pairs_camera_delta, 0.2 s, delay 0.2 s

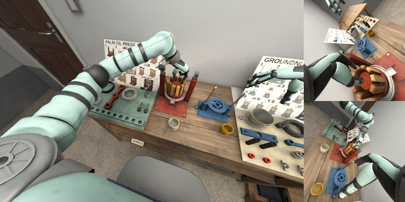R 374 -28 334, 5 58 81, -67 -58 46, 81, tips 13 -10 103, 18 89 104, 3 90 105. L 143 -118 531, 1 48 88, -99 -9 6, 17, tips 13 -19 105, 13 -60 106, 5 -37 62. Base. Head 18 46. Camera 569, -5 -58 -82

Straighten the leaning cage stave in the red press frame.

R: position x=+0 y=+0 z=+0 rotation rx=+0.0 ry=+0.1 rz=+0.0 thumb thumb_x=+0 thumb_y=+0 thumb_z=+0 index index_x=+0 index_y=+0 index_z=+0 | L: position x=-17 y=-7 z=+9 rotation rx=+3.3 ry=-17.0 rz=-21.9 grip=-1 thumb thumb_x=+0 thumb_y=+0 thumb_z=+0 index index_x=+0 index_y=+0 index_z=+0 middle middle_x=+0 middle_y=+0 middle_z=-1 | head pan=-0.1 tilt=+0.0
